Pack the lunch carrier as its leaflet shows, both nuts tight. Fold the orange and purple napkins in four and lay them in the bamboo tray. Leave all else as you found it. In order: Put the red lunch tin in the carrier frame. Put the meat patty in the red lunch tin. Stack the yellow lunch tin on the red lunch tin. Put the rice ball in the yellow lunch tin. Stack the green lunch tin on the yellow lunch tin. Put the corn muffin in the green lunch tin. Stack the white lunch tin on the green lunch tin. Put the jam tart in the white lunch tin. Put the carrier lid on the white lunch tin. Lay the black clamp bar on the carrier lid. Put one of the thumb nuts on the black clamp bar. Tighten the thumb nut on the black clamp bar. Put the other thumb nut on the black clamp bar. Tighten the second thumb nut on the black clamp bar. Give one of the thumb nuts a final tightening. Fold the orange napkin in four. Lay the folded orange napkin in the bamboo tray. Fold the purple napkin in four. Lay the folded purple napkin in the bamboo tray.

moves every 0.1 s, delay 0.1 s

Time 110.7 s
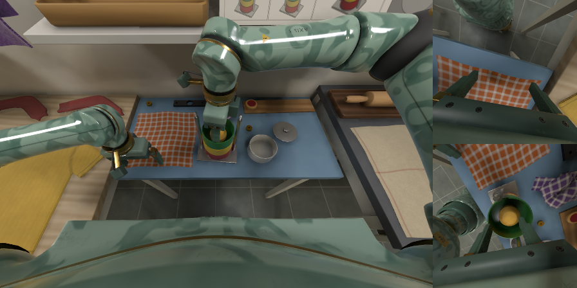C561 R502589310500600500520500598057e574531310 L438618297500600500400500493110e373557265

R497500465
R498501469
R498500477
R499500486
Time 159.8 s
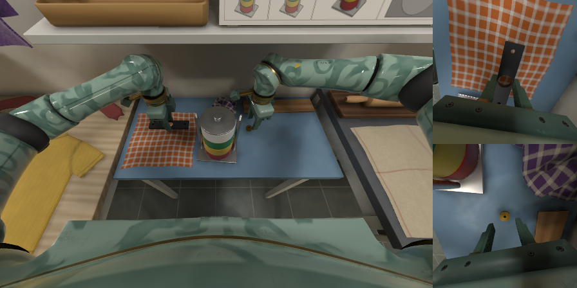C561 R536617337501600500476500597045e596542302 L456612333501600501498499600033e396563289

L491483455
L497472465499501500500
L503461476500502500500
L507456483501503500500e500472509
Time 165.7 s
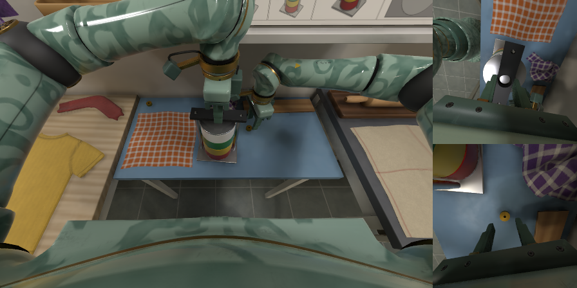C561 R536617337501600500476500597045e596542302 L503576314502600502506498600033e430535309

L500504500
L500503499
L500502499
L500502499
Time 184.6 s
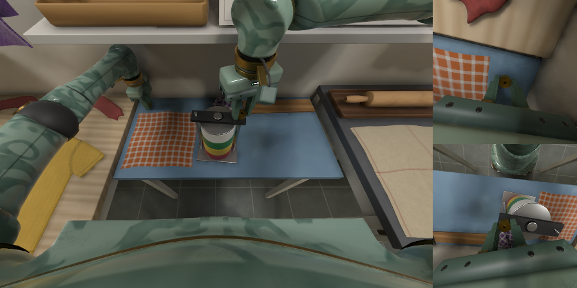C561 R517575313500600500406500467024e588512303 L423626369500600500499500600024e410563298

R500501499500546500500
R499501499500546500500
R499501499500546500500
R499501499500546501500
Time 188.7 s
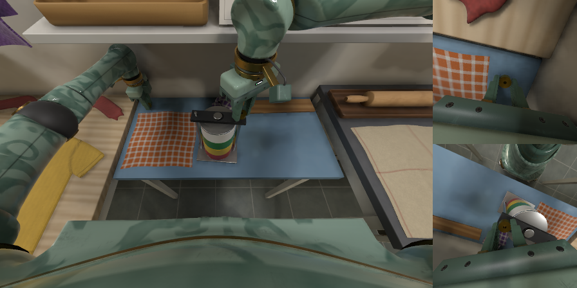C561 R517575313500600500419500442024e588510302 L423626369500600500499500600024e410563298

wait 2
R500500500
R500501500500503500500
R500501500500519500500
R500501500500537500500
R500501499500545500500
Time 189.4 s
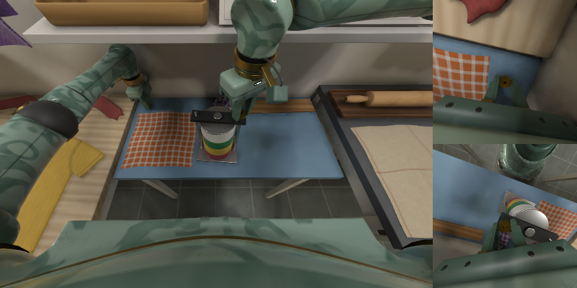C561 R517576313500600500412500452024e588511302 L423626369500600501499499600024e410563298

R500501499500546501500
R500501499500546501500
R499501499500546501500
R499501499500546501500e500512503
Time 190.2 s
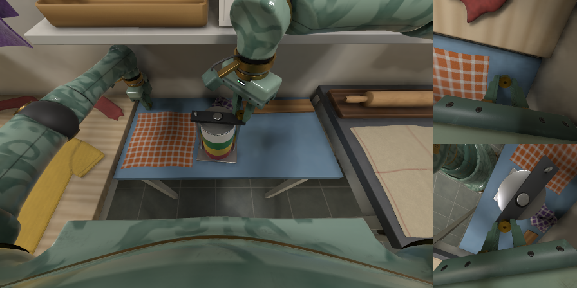C561 R517576313501600500437500578024e588517304 L423626370500600501499499600024e410563298

R499501500500543501500
R499501500500527501500
hold
hold
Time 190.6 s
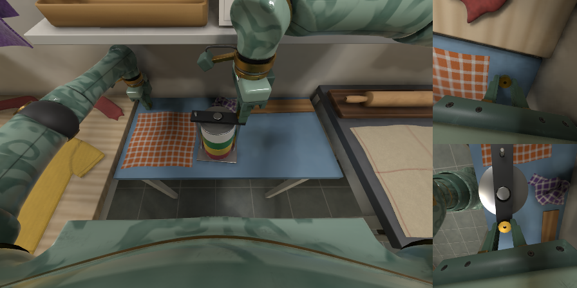C561 R517576313501600500489500599024e588520305 L423626370500600501499499600024e410563298

hold
R499500500501500501512
hold
R499500500500500500500
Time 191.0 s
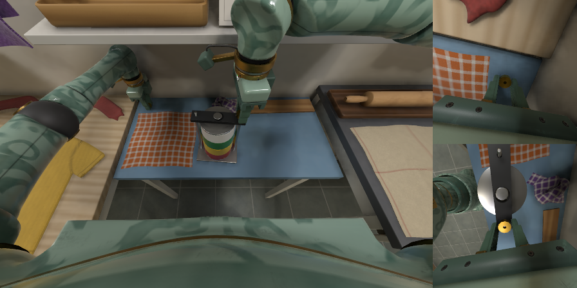C561 R517576313500600500490500599036e589520305 L423626370500600500499500600024e410563298

hold
R500499499500490500500
R500499499500471500500
R500500500500459500500
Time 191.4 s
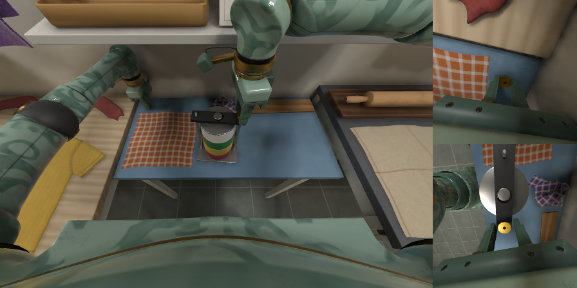C561 R517576313500600500478500597036e589520305 L423626370500600500499500600024e410563298

R500500500500455500500
R500499499500455500500
R500499499500455500500
R500500500500454500500
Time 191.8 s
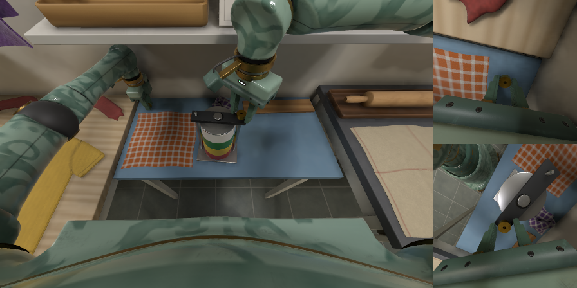C561 R517576313500600500421500561036e588516304 L423626370500600500499500600024e410563298

R500500500500455500500
R500499499500455500500
R500499499501455499500
R500499500501455499500
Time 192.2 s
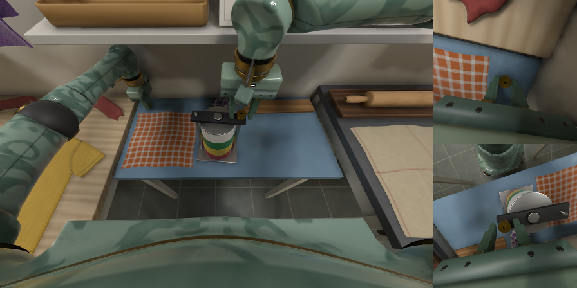C561 R517576313500600500400500496036e588513303 L423626370500600500499500600024e411563298

R500500500500455500500
R500500500500465500500
R500499499500483500500
hold
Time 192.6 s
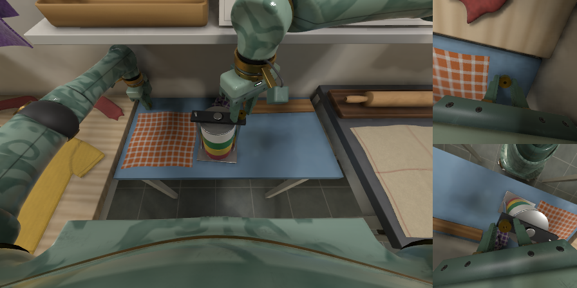C561 R517576313500600500418500443036e588511302 L423626370500600500499500600024e410563298

hold
hold
R500500500500501500464
hold
hold
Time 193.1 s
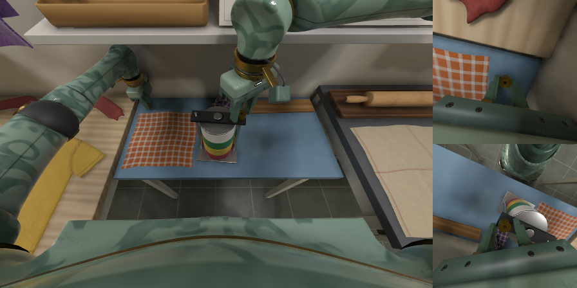C561 R517576313500600500419500442025e588511302 L423626370500600500499500600024e411563298

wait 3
R500500499
R500501499500503500500
R500501499500519500500
R500501499500536500500e501507502
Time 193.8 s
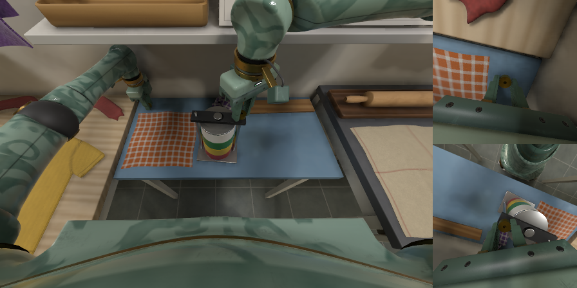C561 R517576313500600500415500447024e588511302 L423626370500600500499500600024e411563298

R500501499500544500500
R500501499500546500500
R500501499500546501500
R500501499500546501500
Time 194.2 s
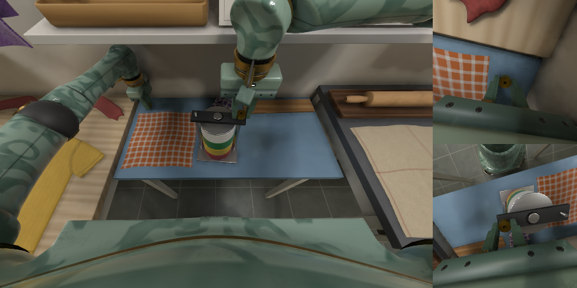C561 R517576313500600501401500510024e588513303 L423626370500600500499500600024e410563298

R499501499500546501500
R499501499500546501500
R499501499500546501500
R499500499500546501500
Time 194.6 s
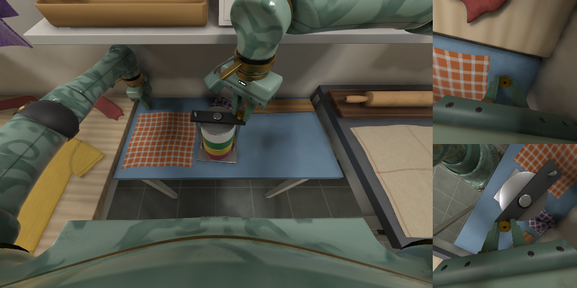C561 R517576313501600500430500572024e588516304 L423626370500600500499500600024e410563298

R498500499500546501500e501513503
R498500500500543501500
R498500500500527501500
hold
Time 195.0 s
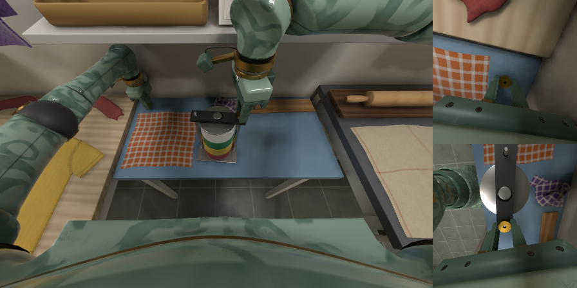C561 R517576313501600500487500599024e588519305 L423626369500600500499500600024e410563298

hold
hold
R498500500500500501512
hold
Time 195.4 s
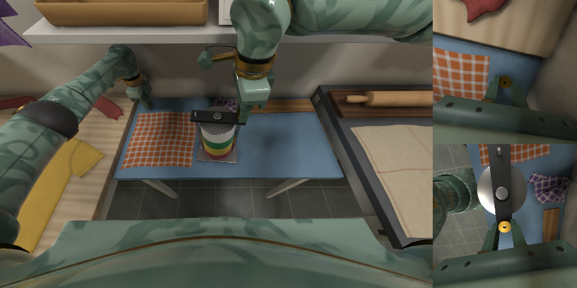C561 R517576313501600500490500600026e588520305 L423626369500600501499499600024e410563298

hold
hold
R500499499500490500500
R500499499500471500500
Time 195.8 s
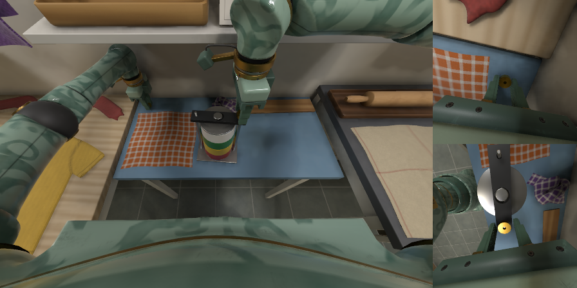C561 R517576313500600500488500599036e588520305 L423626369500600500499500600024e410563298

R500499500501459500500
R500500500501455500500
R500500499500455500500
R500499499500455500500
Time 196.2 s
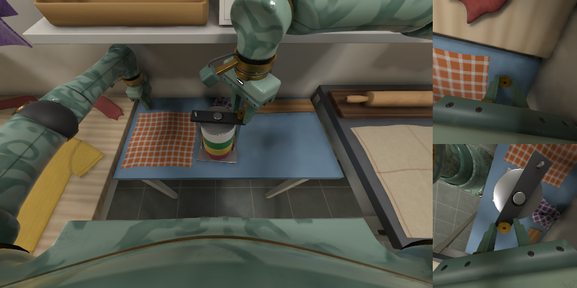C561 R517576313500600501433500574036e588517304 L423626369500600501499499600024e410563298

R500499500500455500500
R501500500500454499500
R500500499500454499500
R500499499500455500500
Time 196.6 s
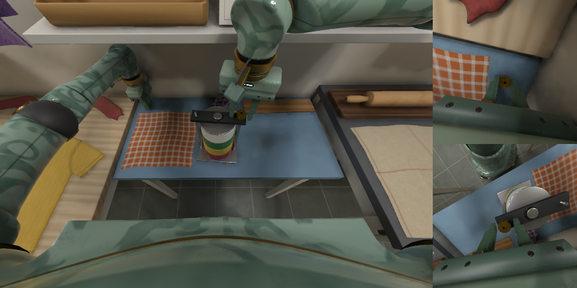C561 R517576313500600500401500513036e588514303 L423626369500600500499500600024e410563298

R500499500500455500500
R500500500500455499500
R500500499500465500500
R500499499500484500500
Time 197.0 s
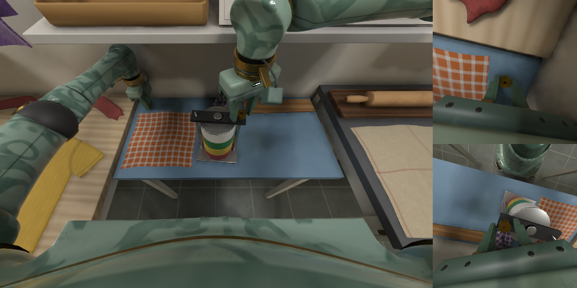C561 R517576313500600500411500454036e588511302 L423626369500600500499500600024e410563298

hold
R500500500500500500500
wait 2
R500499499500500500464
hold
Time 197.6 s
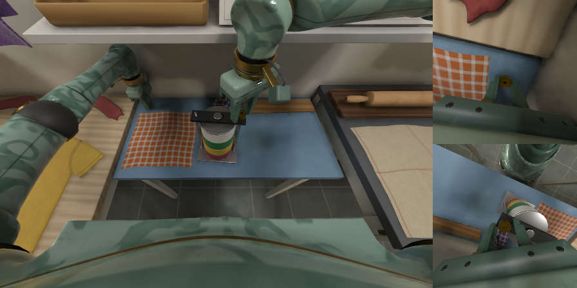C561 R517576313500600500419500442036e588510302 L423626369500600500499500600024e410563298

hold
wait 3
R500500500
R500500500500503500500
R500500500500520500500
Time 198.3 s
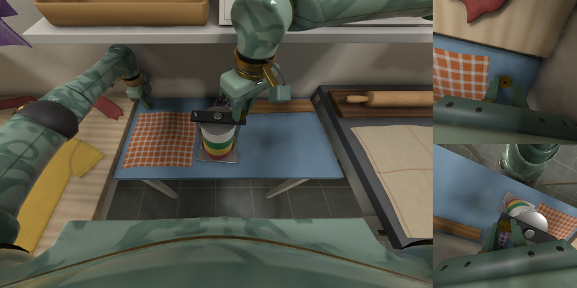C561 R517576313500600500419500442024e588510302 L423626369500600500499500600024e410563298

R500500500500537500500
R500500499500544500500
R500500499500545500500
R500500499500545500500
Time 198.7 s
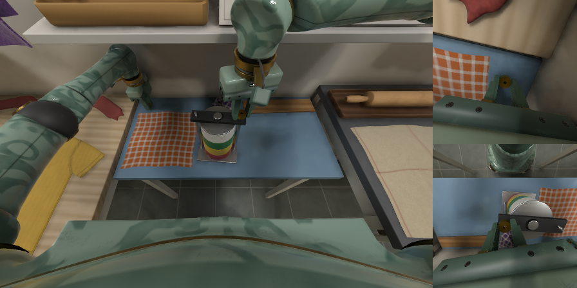C561 R517576313500600500401500485024e588512303 L423626369500600500499500600024e410563298

R499500499500545500500e501511503
R499500499500545501500
R499500499500545501500
R499500500500546500500
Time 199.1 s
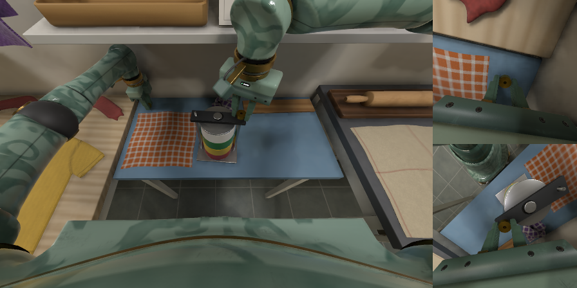C561 R517576313500600500414500551024e588516304 L423626369500600500499500600024e410563298

R499500500500546501500
R499500500500545501500
R499500500500542500500
R499500500501526500500
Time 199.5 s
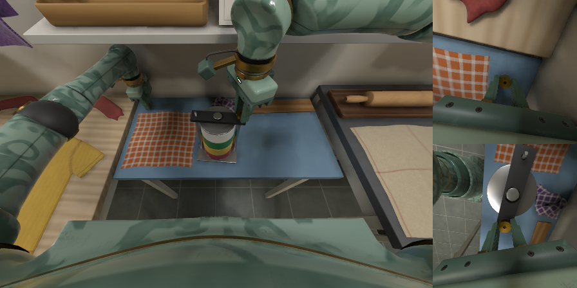C561 R517576313500600500468500595024e589519304 L423626369500600501499499600024e410563298

hold
R499500500500501501500
hold
R499500500501500500512
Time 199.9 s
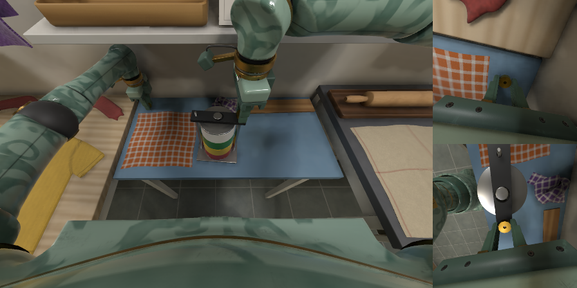C561 R517576313500600500491500600024e589520305 L423626369500600501499499600024e410563298

hold
hold
hold
R500499500500496500500
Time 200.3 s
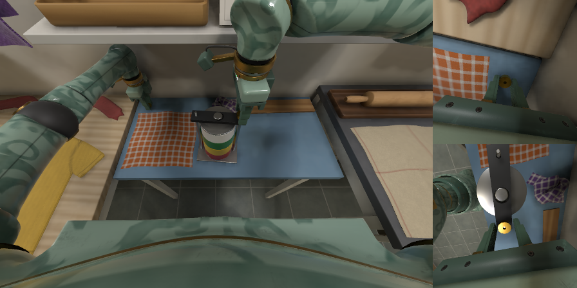C561 R517576313501600500491500600036e589520305 L423626369500600500499500600024e410563298

R500499500500480500500
R500499499500463500500
R500499499500456500500
R500500499500455500500
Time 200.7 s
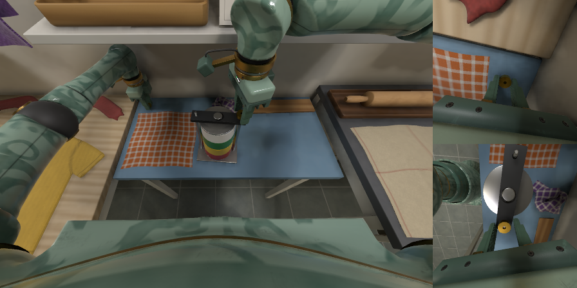C561 R517576313500600500462500592036e589518304 L423626369500600500499500600024e410563298

R500500500500455500500
R500499500500455499500
R500499500500455499500
R499500499500454500500
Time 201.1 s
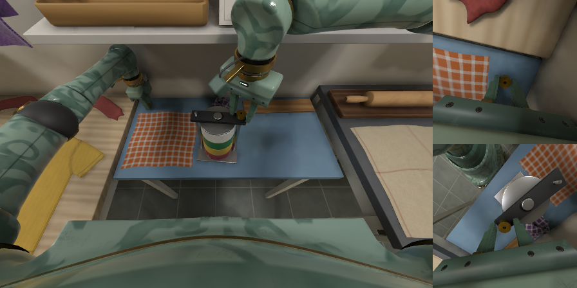C561 R517576313500600500412500547036e588515303 L423626369500600500499500600024e410563298

R500500499500454500500
R500499499500455500500
R500499500500455500500
R500499500500458500500
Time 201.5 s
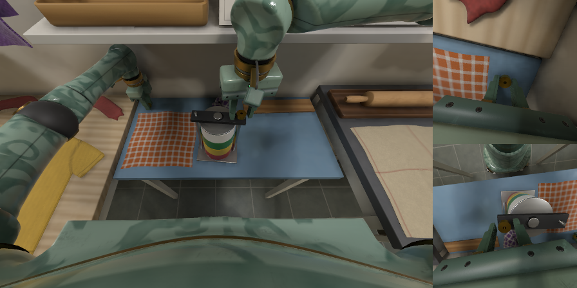C561 R517576313500600500402500479036e588512303 L423626369500600500499500600024e410563298

R500499499500474499500
R500500499
R500500500500499500500
hold
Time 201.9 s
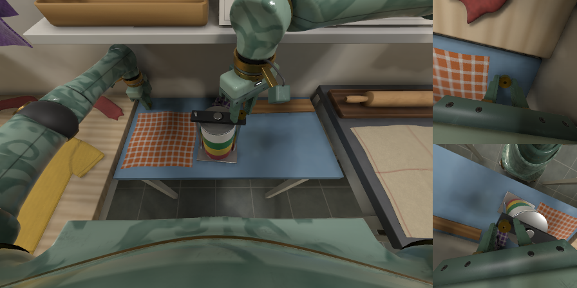C561 R517576313501600500419500442036e587510302 L423626369500600500499500600024e410563298

hold
R500500499500500500464
hold
hold
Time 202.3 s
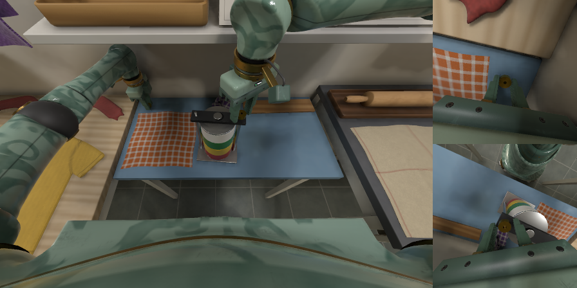C561 R517576313500600500419500442025e588510302 L423626369500600500499500600024e410563298

hold
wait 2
R500499499500520500500
R500499499500539500500
R500499499500545500500
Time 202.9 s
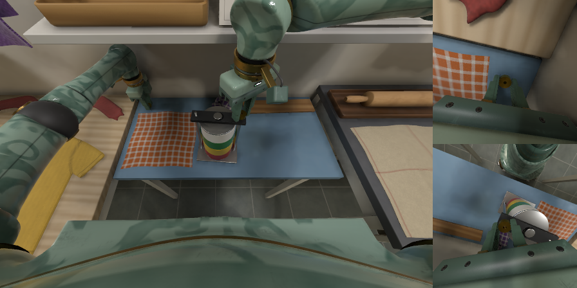C561 R517576313500600500412500452024e588511302 L423626369500600500499500600024e410563298

R500499499500545500500e503509502
R500499499500545501500
R499499499500546501500
R499499499500546500500
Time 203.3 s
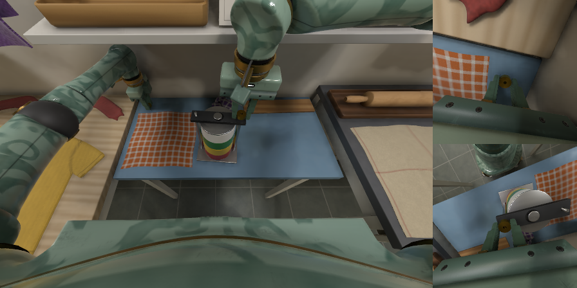C561 R517576313500600500402500519024e588514303 L423626370500600500499500600024e410563298

R499499499500545501500
R499499499500545501500
R499499499500545500500
R499499500500545501500
